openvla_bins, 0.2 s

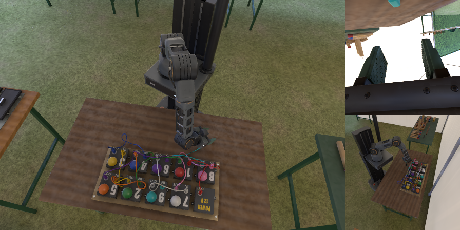R 189 109 1077, 72 -3 69, -47 -76 45, 56. Base. Camera 1058, 3 -53 -84

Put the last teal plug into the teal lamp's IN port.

134 133 141 130 133 129 73 128 128 128
